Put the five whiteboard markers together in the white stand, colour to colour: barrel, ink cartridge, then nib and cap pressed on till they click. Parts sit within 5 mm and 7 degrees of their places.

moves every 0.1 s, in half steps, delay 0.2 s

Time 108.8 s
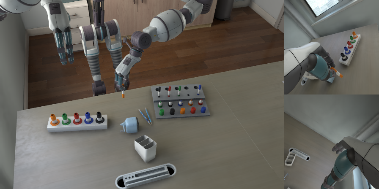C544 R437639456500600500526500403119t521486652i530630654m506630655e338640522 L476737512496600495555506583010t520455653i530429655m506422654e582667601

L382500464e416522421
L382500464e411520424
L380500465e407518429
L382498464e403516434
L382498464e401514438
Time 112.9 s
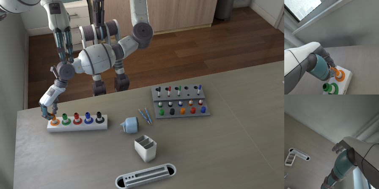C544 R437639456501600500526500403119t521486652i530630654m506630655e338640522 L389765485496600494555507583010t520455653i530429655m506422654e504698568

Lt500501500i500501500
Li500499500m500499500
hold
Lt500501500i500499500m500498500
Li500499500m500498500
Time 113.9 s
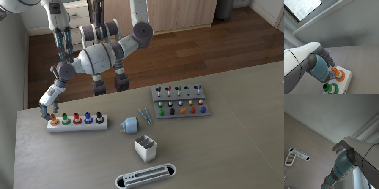C544 R437639456501600500526500403119t521486652i530630654m506630655e338640522 L389764485496600494555507583025t521464654i531421655m507416655e504698568

L503460501i501499500m501502500
L523446506m501503500e537474491
L563452521e575476502
L599472532m500502500e606488517
L615486535e617496530
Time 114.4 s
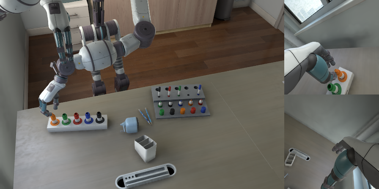C544 R436639456501600500526500403119t521486652i530630654m506630655e338640522 L394756487496600494555507583025t522464654i533420655m509419655e511695567

L618498536e615498538
L616502537e611496543
L615500535e609492547
L615504538e605492552
L616504537e602490555
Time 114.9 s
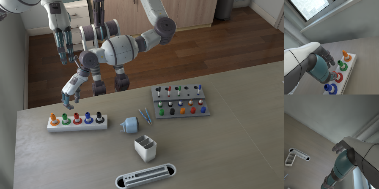C544 R437638456501600500526500403119t521486652i530630654m506630655e338640522 L423754496496600493555508583025t522464654i533420655m509420655e540694577

L618502536e600484559
L618502536e595482563
L616502537e593480566
L616502537e588476570
L616504537e584474572
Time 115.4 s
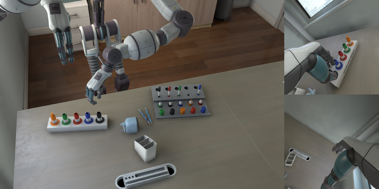C544 R437639456501600500526500403119t521486652i530630654m506630655e338640522 L452754506496600494555508583025t522464654i533420655m509420655e564691593

L616504537e579472575
L614504536e575470576
L615502535e571466578
L615502535e565464579
L615502535e561462580
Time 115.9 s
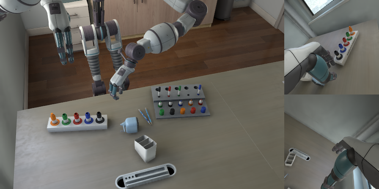C544 R437639456501600500526500403119t521486652i530630654m506630655e338640522 L480755515496600494555507583025t522464654i533420655m509420655e584684612

L615500535
L616502537
L614502536
L615502535e540456577
L615502535
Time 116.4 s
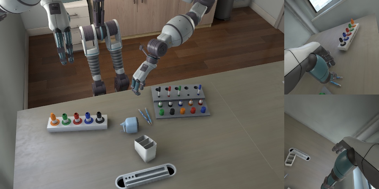C544 R437639456501600500526500403119t521486652i530630654m506630655e338640522 L509755525496600494555507583025t522464654i533420655m509420655e598675634

L615502535
L614504536
L615502535
L615502535e518470569
L614504536e514476562
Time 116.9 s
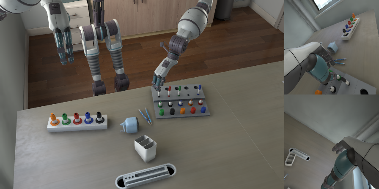C544 R437639456501600500526500403119t521486652i530630654m506630655e338640522 L538755535496600494555507583025t522464654i533420655m509420655e605666653

L610508534e510484560
L592514529e506496546
L565520520
L536520512
L514510503
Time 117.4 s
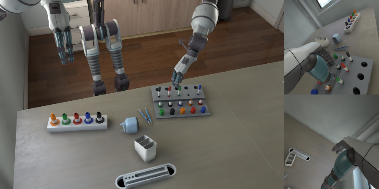C544 R437638456501600500526500403119t521486652i530630654m506630655e338640522 L562758543496600494555507583025t522464654i533420655m509420655e607663666

L503500498
hold
hold
L498518501
L498534501
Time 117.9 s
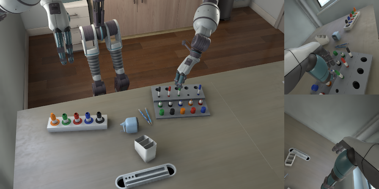C544 R437639456501600500526500403119t521486652i530630654m506630655e338640522 L564759543496600494555507583025t522464654i533420655m509420655e607663667

L499540503
L500530500
L502516499
hold
hold
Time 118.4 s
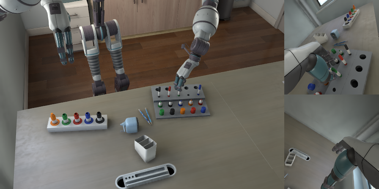C544 R437639456501600500526500403119t521486652i530630654m506630655e338640522 L564767543496600495555507583025t522464654i533420655m509420655e606667665

hold
hold
Lt501491500i497508500m497503500
hold
Li497507500
hold
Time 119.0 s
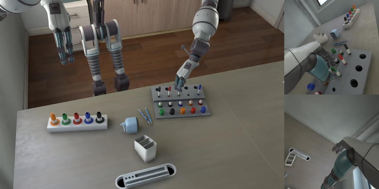C544 R437639456501600500526500403119t521486652i530630654m506630655e338640522 L564767543496600495555507583014t522458654i531426655m506422655e606667665

Lt499498499i499503499
Lt499497499i500504498
Lt499496498i500505497
Li500505498
Lt500495498
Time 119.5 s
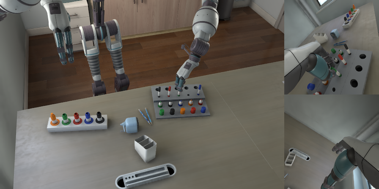C544 R437639456501600500526500403119t521486652i530630654m506630655e338640522 L564767543496600494555507583010t521456653i530429654m506423655e606667665

Lt501494499
hold
hold
hold
L500472500
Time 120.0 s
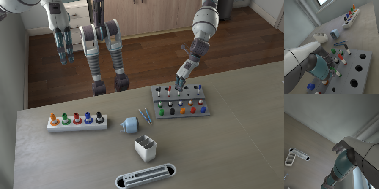C544 R437639456501600500526500403119t521486652i530630654m506630655e338640522 L564767543496600495555507583010t520455653i530428654m506423655e606667665

L500442500e505472511
L499408498e509458518
L492394498e508456516
L470398491
L443408477
L411442469
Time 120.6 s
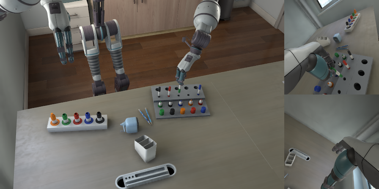C544 R437639456500600500526500403119t521486652i530630654m506630655e338640522 L563749543496600494555507583009t520455653i530428654m506423655e608658669

L395470463e494498435
L386488459e491504423
L385494458e487508418
L382500461e483516414
L387496461
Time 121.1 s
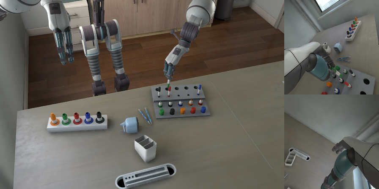C544 R437638456501600500526500403119t521486652i530630654m506630655e338640522 L540737535496600495555506583009t520455653i530428654m506423655e606658654

L385496462
L385500462
L384500460e463524405
L386498459e458520406
L386498459e451522405
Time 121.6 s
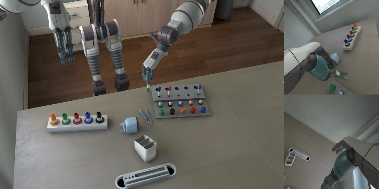C544 R437639456500600500526500403119t521486652i530630654m506630655e338640522 L511737524496600495555506583009t520455653i530428654m506423655e599664631

L385498462e446528409
L385498462e440528410
L385498462e435526411
L386496459e429522412
L385500462e426524414
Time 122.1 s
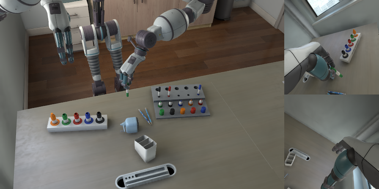C544 R437639456500600500526500403119t521486652i530630654m506630655e338640522 L482737514496600495555506583009t520455653i530428654m506423655e585669607

L384500460e421522418
L384498460e416520421
L386496459e412516423
L385498462e409516428
L385500462e405514433
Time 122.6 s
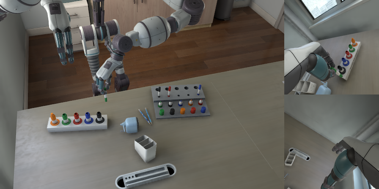C544 R437638456500600500526500403119t521486652i530630654m506630655e338640522 L454736503496600495555506583009t520455653i530428654m506423655e565674586

L384498460e401510438
L386498459e398508442
L387500461e397510447
L390504462e397510454
L397510466e401510461
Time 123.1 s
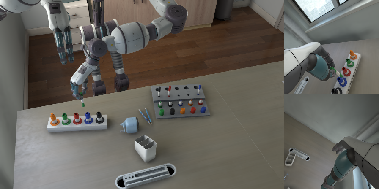C544 R437639456500600500526500403119t521486652i530630654m506630655e338640522 L425736493496600495555506583009t520455653i530428654m506423655e540676570

L424520475
L454526484
L483518492
hold
hold
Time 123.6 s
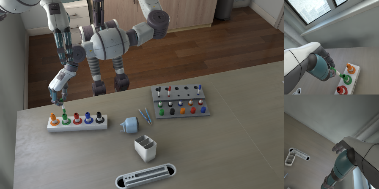C544 R436639455501600500526500403119t521486652i530630654m506630655e338640522 L405740486496600495555506583009t520455653i530428654m506423655e523679564

hold
hold
L498506501
L498510504
L499516506
